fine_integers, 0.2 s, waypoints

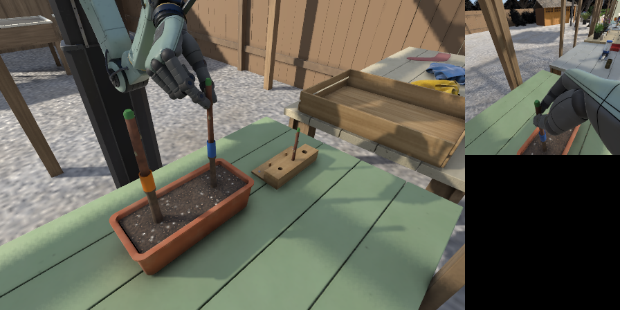R 634 140 300, 50 37 -78, 60 -80 0, 0, tips 20 44 149, 22 68 150, 8 54 76, -13 52 67. Camera 1048 -18 495, -71 37 -60, 46 89 0
63373,13988,30037,-26403,-8842,-9217,0,2017,4392,14855,2165,6812,14999,844,5397,7599,-1338,5180,6720

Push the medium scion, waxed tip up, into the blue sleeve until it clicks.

63368,13990,29624,-26400,-8838,-9208,0,2066,4541,14804,2215,6667,14949,841,5408,7604,-1337,5189,6723
